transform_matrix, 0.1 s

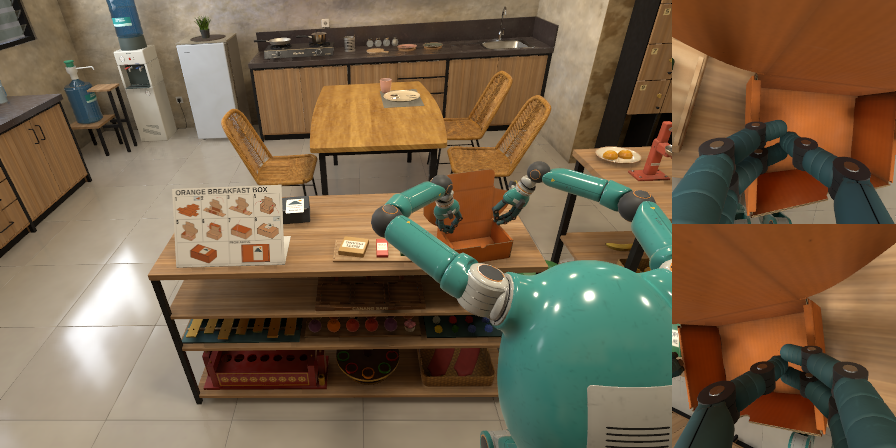R 661 17 921, 19 39 -90, 12 -92 -37, 0, tips 0 -5 145, 12 5 146, -12 3 146. L 625 197 913, 30 -26 -92, 18 -93 33, 0, tips 0 5 145, 12 -6 146, -12 -3 145. Base. Camera -726 520 1813, 84 6 -54, 3 -100 -6
right matrix: 0.976 0.117 0.186 0.661 0.036 -0.920 0.391 0.017 0.217 -0.375 -0.901 0.921; gripper: 0.000; thumb: 0.000 -0.005 0.145; index: 0.012 0.005 0.146; middle: -0.012 0.003 0.146
left matrix: 0.935 0.183 0.304 0.625 0.267 -0.927 -0.262 0.197 0.234 0.326 -0.916 0.913; gripper: 0.000; thumb: 0.000 0.005 0.145; index: 0.012 -0.006 0.146; middle: -0.012 -0.003 0.145
base: 0.000 0.000 0.000

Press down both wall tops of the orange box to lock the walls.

right matrix: 0.972 0.173 0.162 0.662 0.096 -0.911 0.402 0.013 0.217 -0.375 -0.901 0.907; thumb: 0.000 -0.003 0.145; index: 0.012 0.004 0.146; middle: -0.012 0.001 0.146
left matrix: 0.934 0.182 0.307 0.623 0.279 -0.908 -0.313 0.204 0.221 0.378 -0.899 0.904; thumb: 0.000 0.003 0.144; index: 0.012 -0.005 0.146; middle: -0.012 -0.002 0.145
